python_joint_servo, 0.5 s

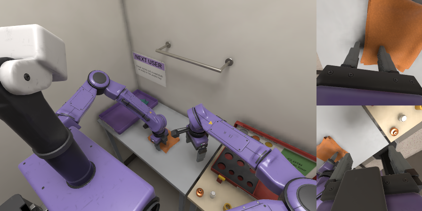R joints 108 47 76 119 69 100 -105, 420 -133 1003, 0 0 -100, -57 -82 0, 90. L joints 104 21 48 104 -72 -59 -4, 448 81 816, 5 -1 -100, 99 -13 5, 43. Torso joints 769. Base. Camera 34 -278 1638, 56 48 -68, 60 -80 -7
right.servo_j([1.883, 0.816, 1.326, 2.083, 1.211, 1.747, -1.838])
right.gripper.move(0.090)
left.servo_j([1.810, 0.371, 0.837, 1.812, -1.257, -1.028, -0.068])
left.gripper.move(0.043)
torso.move(0.769)
base.move(0.000, 0.000, 0.000)

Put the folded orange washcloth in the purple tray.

right.servo_j([1.882, 0.815, 1.326, 2.081, 1.211, 1.747, -1.839])
left.servo_j([1.799, 0.368, 0.834, 1.804, -1.274, -1.019, -0.064])
left.gripper.move(0.036)
